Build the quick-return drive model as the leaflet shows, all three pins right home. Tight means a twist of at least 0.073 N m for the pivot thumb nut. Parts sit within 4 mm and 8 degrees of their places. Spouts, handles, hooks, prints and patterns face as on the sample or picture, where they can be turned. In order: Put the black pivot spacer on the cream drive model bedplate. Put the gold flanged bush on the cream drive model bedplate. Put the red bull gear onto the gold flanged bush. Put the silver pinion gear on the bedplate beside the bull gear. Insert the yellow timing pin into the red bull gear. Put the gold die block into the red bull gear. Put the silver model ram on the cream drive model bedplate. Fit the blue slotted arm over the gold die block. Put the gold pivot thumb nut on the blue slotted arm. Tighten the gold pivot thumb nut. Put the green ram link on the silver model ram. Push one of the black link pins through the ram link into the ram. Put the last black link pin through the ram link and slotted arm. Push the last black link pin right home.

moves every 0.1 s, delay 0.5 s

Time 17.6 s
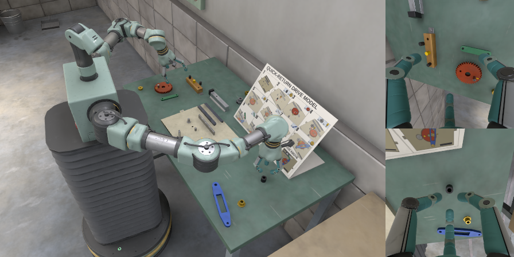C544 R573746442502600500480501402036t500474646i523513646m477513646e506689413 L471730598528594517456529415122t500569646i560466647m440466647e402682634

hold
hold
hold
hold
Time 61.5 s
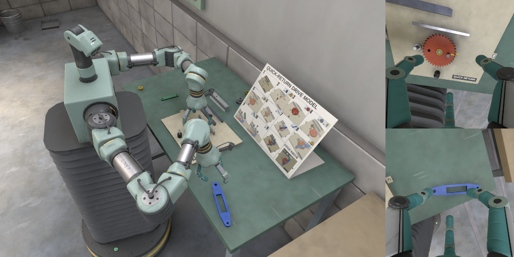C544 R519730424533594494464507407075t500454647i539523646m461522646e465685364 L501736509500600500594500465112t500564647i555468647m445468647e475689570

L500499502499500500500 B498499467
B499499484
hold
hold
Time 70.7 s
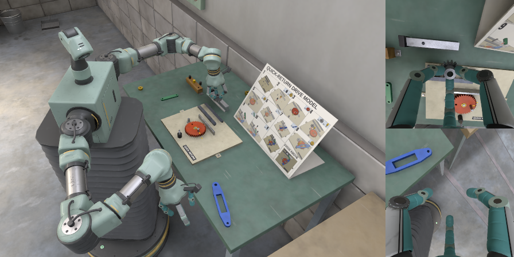C544 R488730384529594484436507424075t500454647i539523646m461522646e420685346 L526738555514599507589491455019t500519646i516490646m487493644e470688602

L461507479499508502500
L473513486499505502500e504516493
L483517491499503501500
L492521496
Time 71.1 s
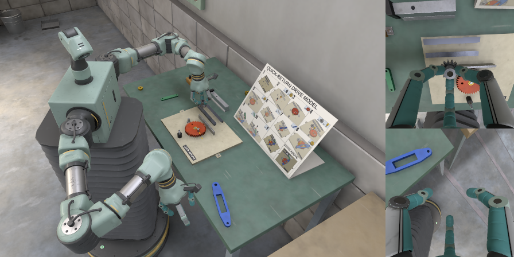C544 R488730385529594484436507424075t500454647i539523646m461522646e420685346 L506738543512599504582492443019t500520646i516491646m487493644e468688604

L496522499
L498516501m504503498
L499507501
hold
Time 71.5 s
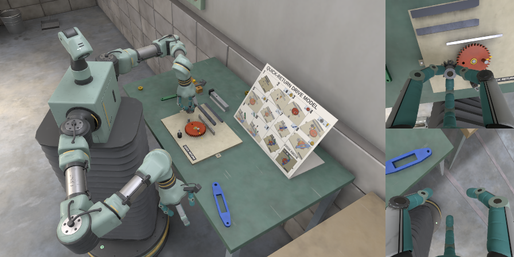C544 R488730384529594484436507424075t500454647i539523646m461522646e420685346 L493740536511599502576493436019t500520646i516491646m488493644e469691602

hold
hold
hold
hold
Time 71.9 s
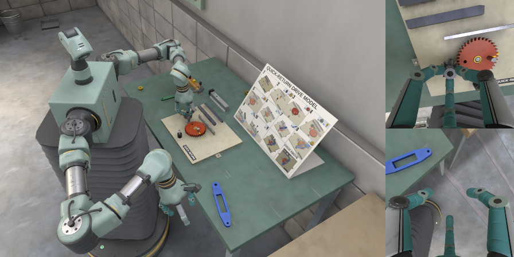C544 R488730384529594484436507424075t500454647i539523646m461522646e420685346 L490748534510599502575493434019t500520646i516491646m488493644e469697601

hold
hold
hold
Li492511494m503503498
L500499501
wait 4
L499498500
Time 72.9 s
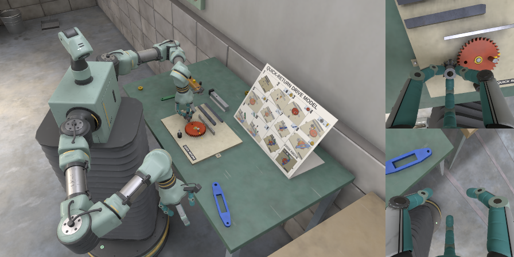C544 R488730384529594484436507424075t500454647i539523646m461522646e420685346 L490749534510599502575493434019t500520646i517492646m487493644e469697601

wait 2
L499502500500501498500i491510494m502503499
L500505500499501495500
L500508500
L499509500
L498512500
L498513500
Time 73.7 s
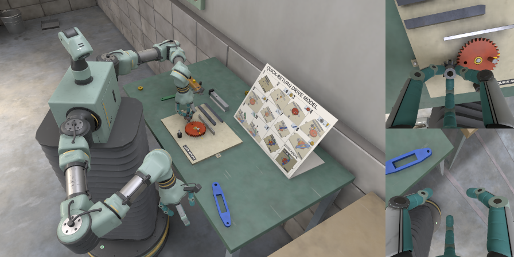C544 R488730384529594484436507424075t500454647i539523646m461522646e420685346 L490749534510599502575493434019t500520646i517492646m487493644e469697601

L499509500
L499504501
hold
hold
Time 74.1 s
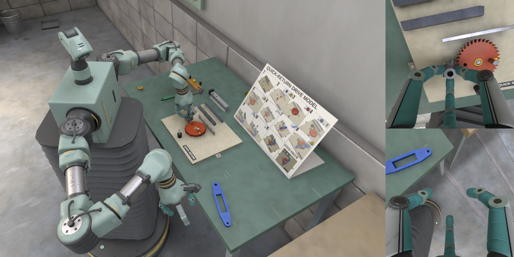C544 R488730384529594484436507424075t500454647i539523646m461522646e420685346 L491751534514599501574490434019t500520646i517492646m487493645e468699602

hold
L499499500t500495498i495505497m501502499
Lt500499500i499500500m501500500
Lt500501500i501499500m499499500
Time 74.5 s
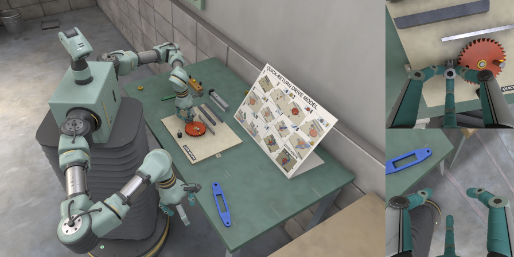C544 R488730384529594484436507424075t500454647i539523646m461522646e420685346 L491755534514599501574490434019t500520646i517492646m487493645e467702602

Lt500503500i503499500m497498500
Lm497499500
hold
Lm498499501
